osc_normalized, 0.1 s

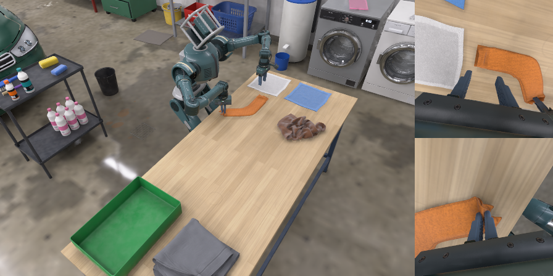R 301 -132 16, 3 1 -100, -84 -54 -3, 6. L 437 147 150, 0 0 -100, -2 -100 0, 50. Base. Camera 1217 -1493 1350, -45 57 -69, 81 58 -4

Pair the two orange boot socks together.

[0.007, 0.003, 0.004, 0.000, 0.005, -0.006, 0.87, 0.000, 0.000, 0.000, 0.000, 0.000, 0.000, 0.08, 0.000, 0.000, 0.000]
